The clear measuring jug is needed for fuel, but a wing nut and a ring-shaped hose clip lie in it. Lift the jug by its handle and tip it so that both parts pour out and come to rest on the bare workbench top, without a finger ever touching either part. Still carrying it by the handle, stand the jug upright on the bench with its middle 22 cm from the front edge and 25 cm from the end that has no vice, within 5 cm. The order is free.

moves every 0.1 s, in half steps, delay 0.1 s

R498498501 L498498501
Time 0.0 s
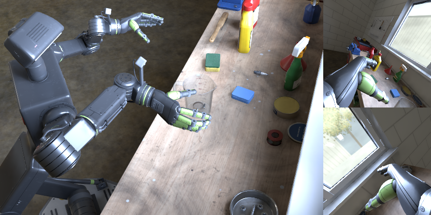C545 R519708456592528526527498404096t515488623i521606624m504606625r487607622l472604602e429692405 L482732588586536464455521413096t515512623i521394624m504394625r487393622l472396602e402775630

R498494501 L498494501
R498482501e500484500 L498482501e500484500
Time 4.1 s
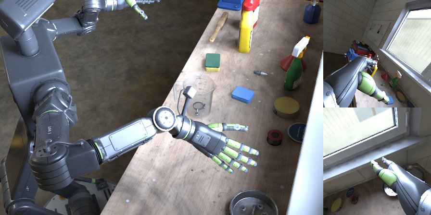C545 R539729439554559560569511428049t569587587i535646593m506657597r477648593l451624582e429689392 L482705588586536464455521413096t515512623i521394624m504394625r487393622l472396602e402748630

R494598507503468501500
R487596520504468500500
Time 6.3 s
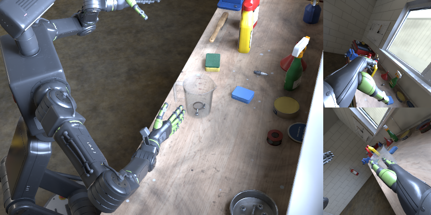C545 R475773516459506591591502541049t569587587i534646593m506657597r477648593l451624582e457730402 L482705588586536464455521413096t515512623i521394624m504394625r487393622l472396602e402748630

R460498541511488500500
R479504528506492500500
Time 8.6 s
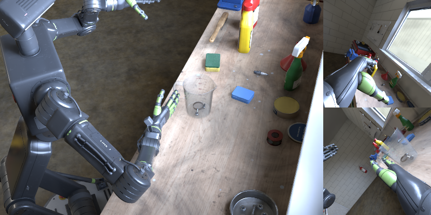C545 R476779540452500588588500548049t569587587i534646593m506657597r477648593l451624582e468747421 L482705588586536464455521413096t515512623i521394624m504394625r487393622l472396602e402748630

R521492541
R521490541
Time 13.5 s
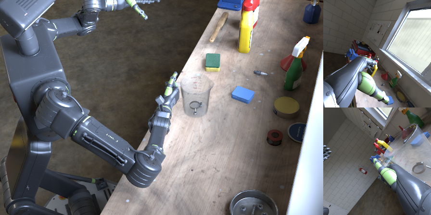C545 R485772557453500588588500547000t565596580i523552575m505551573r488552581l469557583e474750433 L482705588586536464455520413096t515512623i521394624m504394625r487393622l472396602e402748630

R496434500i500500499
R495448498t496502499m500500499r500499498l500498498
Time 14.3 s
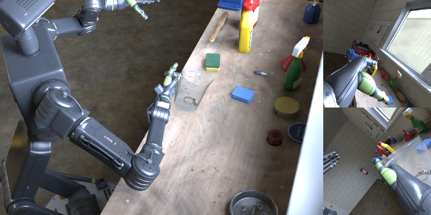C545 R485761557453499588588500547000t556600578i523552572m505550571r488549577l470553578e473749430 L482705588586536464455521413096t515512623i521394624m504394625r487393622l472396602e402748630

R503490490503502501500i500500498r500499498
R510482483504506505500i500500498m500500498r500499498
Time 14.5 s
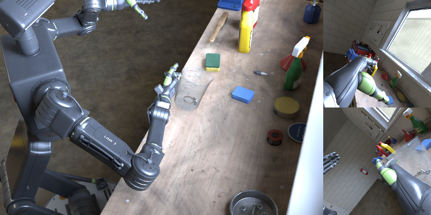C545 R486760556453498588588501547000t554600577i523553571m505549569r488549576l470553578e473748429 L482705588586536464455521413096t515512623i521394624m504394625r487393622l472396602e402748630

R519472471505510513500i500500498m500500498r500499498l501499499
R527462459507514519500i500500498m500500498r500499498e484490465
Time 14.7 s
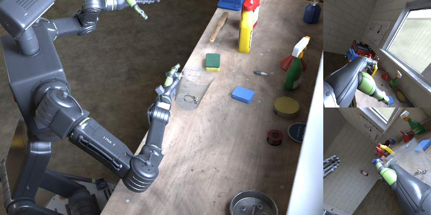C545 R488757553457494590590504543000t554600577i523553569m505549568r488548575l470552578e471749427 L482705588586536464455520413096t515512623i521394624m504394625r487393622l472396602e402748630

R537452447507516523500i500500498m500500498r500499498
R543448440504516526500i500500498m500500498r500499498l500499499
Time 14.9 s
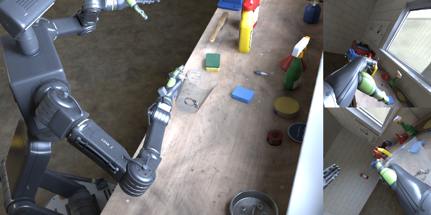C545 R493752548464488592592512538000t554600577i523553568m505548567r488547574l471552577e469746422 L482705588586536464455521413096t515512623i521394624m504394625r487393622l472396602e402748630

R544454437500516528500i500500498m500500498r500499498
R544464437497516531500i500500498m500500498r500500498
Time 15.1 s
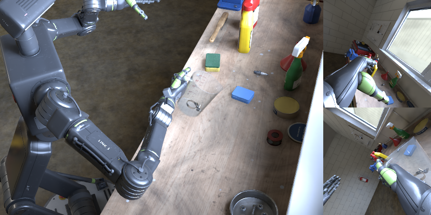C545 R498747541471484594592522532000t554600577i523553567m505548566r488546573l471551576e468740416 L482705588586536464455521413096t515512623i521394624m504394625r487393622l472396602e402748630

R544476442498514533500i500500498m500500498r500500498l500499499
R542486443500512532500i500500498m500500498r500500498
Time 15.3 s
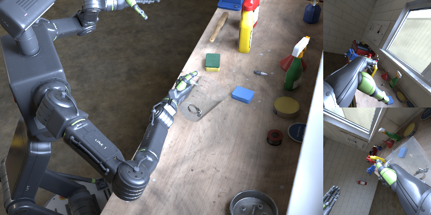C545 R504745534479482596590535527000t554600577i523553566m505548565r488547572l471551576e467733412 L482705588586536464455521413096t515512623i521394624m504394625r487393622l472396602e402748630

R542492443502512532500i500500498m500500498r500500498l500499499
R543496445502514532500m500500498r500500498l500499499
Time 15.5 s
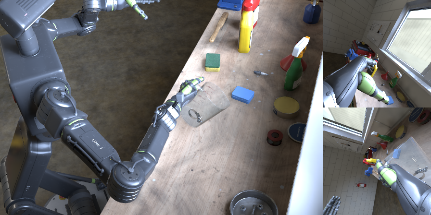C545 R509744528486479597586546523000t554600577i523552566m505547564r488546570l471550576e464730408 L482705588586536464455521413096t515512623i521394624m504394625r487393622l472396602e402748630

R543496445501514534500i500500498m500500498r500500498
R542496443502512533500m500500498r500500498l500499499
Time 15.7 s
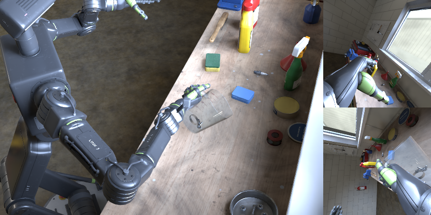C545 R515744522494477597580557518000t554600577i523552565m505547563r488547569l471549575e462726405 L482705588586536464455521413096t515512623i521394624m504394625r487393622l472396602e402748630

R542498443504512533500i500500498m500501498r500500498
R542502443504512533500i500500498m500501498r500500498l500499499
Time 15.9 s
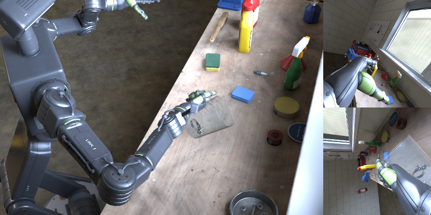C545 R520744515502475597573567516000t554600577i523552565m505547562r488547568l471549574e459725403 L482705588586536464455521413096t515512623i521394624m504394625r487393622l472396602e402748630

R543500440504512533500m500501498r500500498
R543498440504512533500i500500498m500501498r500500498l500499499
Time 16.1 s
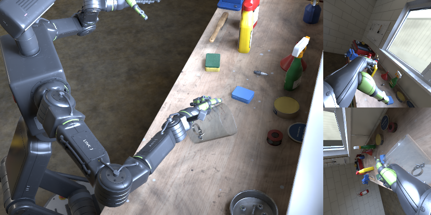C545 R525744509510474596564575514000t554599577i523551564m505548561r488547567l471548574e457723401 L482705588586536464455521413096t515512623i521394624m504394625r487393622l472396602e402748630

R541500441506514532500i500500498m500501498r500500498
R538502444506512532500t499501500m500501498r500500498l500499499
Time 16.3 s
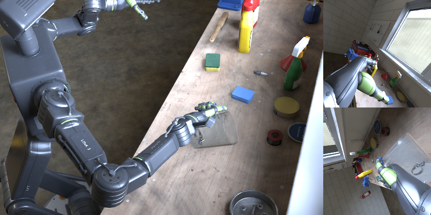C545 R531744502518473595555582513000t555599578i523551564m505548560r488547565l471548573e456720400 L482705588586536464455521413096t515512623i521394624m504394625r487393622l472396602e402748630

R535502452508510531500i500500498m500501498r500500498
R528500461508508531500t501500501m500501498r500500498l500499499
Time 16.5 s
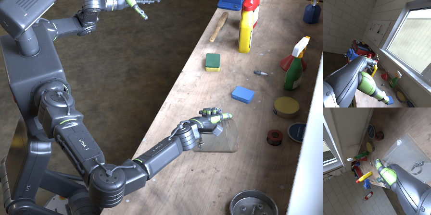C545 R535745496525473593545588513000t555599578i523551564m505547560r488547564l471547573e455720399 L482705588586536464455521413096t515512623i521394624m504394625r487393622l472396602e402748630

R519502473507506529500t504499501i500500498m500501498r500500498
R513502484507504529500t506498501m500501498r500500498l500499499
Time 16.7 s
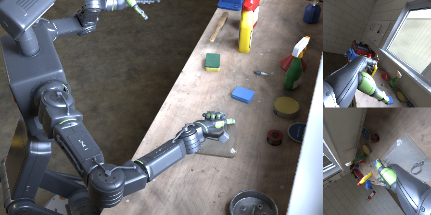C545 R538746493531474591535593515000t558599579i523550563m505547559r488547563l471547572e455719399 L482705588586536464455521413096t515512623i521394624m504394625r487393622l472396602e402748630

R506500493509502529500t507497501i500500498m500501498r500500498
R502500499508500527500m500501498
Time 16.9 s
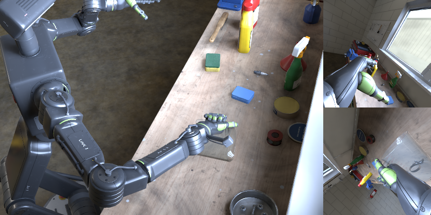C545 R539746492534474591527595517000t561597579i523550563m505547559r488547562l471547572e455719399 L482705588586536464455521413096t515512623i521394624m504394625r487393622l472396602e402748630

R501502502508498525500i500500498m500501498r500500498l500500499
R502502499507500523500m500501498
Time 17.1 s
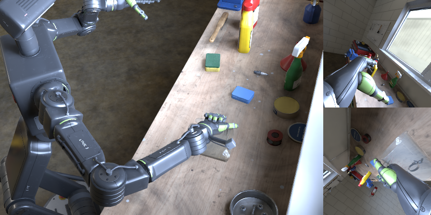C545 R540747491537475590515597521000t564596580i523550562m505546558r488547561l471546572e456719400 L482705588586536464455521413096t515512623i521394624m504394625r487393622l472396602e402748630

R500500500507500523500i500500498m500501498r500500498
R501500502507500523500m500501498l500500499
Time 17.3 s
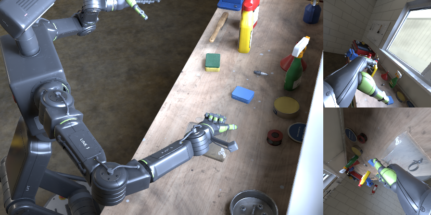C545 R540747491539476589506597524000t565596580i523549562m505546558r488547560l471546571e457719401 L482705588586536464455521413096t515512623i521394624m504394625r487393622l472396602e402748630

R501500502506498521500i500500498m500501498r500500498
R500500500506498521500m500501498
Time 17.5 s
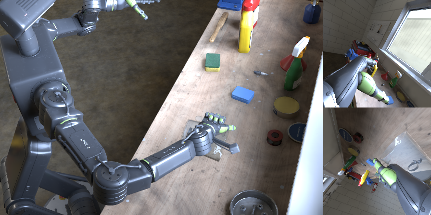C545 R541748491541477588498596526000t565595580i523549561m505546557r488546559l471546570e458719401 L482705588586536464455521413096t515512623i521394624m504394625r487393622l472396602e402748630

R500500500506500521500i500500498m500501498l500500499
R498500501505500519500m500501498r500500498
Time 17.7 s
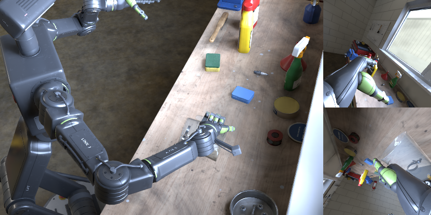C545 R541748491543478588490595529000t565595580i523548561m505546557r488546559l471546570e459720402 L482705588586536464455521413096t515512623i521394624m504394625r487393622l472396602e402748630

R498500501505500517500m500501498
R500500500504500516500i500501498m500501498l500500499
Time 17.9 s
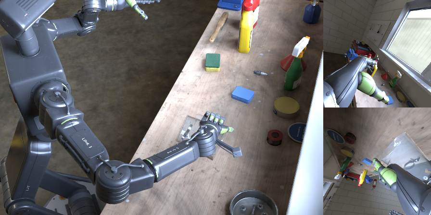C545 R542749491544479587484594531000t565595580i523548560m505545556r488546558l471546570e459720402 L482705588586536464455521413096t515512623i521394624m504394625r487393622l472396602e402748630

R498498501502500510500m500501498r500500498
R498498501500500506500m500501498
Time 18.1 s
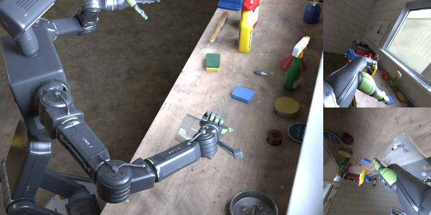C545 R542749491545480587480593532000t565595580i522548560m505545555r488545557l471547569e460720403 L482705588586536464455521413096t515512623i521394624m504394625r487393622l472396602e402748630

Ri501501498m500501498l500500499
R496496501m500501498r500501498
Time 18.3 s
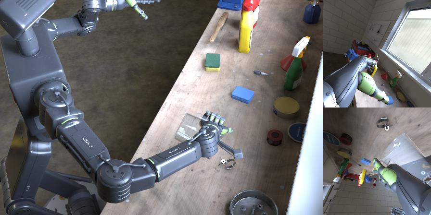C545 R542749491545480587479593532000t565595580i523548559m505545555r488545556l471547569e460720403 L482705588586536464455521413096t515512623i521394624m504394625r487393622l472396602e402748630

Rm500501498
Ri500501498m500501498l500500499
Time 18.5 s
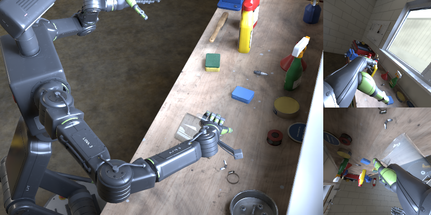C545 R542749491545480587479593532000t565595580i523548559m505545554r488545556l471547568e460720403 L482705588586536464455521413096t515512623i521394624m504394625r487393622l472396602e402748630

Rm500501498r499501498
hold
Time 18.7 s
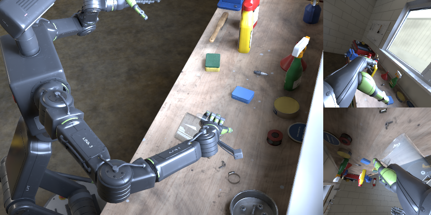C545 R542749491545480587479593532000t565595580i523547559m505545554r488545556l471547567e460720403 L482705588586536464455521413096t515512623i521394624m504394625r487393622l472396602e402748630

R496496501i500501498l500500499
Rr500501498
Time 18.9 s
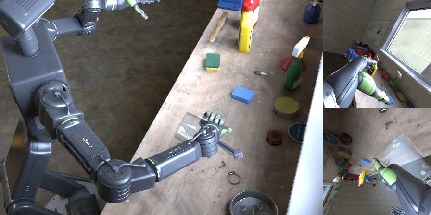C545 R542749491545480587479593532000t565595580i523547558m505545554r487545555l471547567e460720403 L482705588586536464455521413096t515512623i521394624m504394625r487393622l472396602e402748630

hold
Ri500501498l500500499
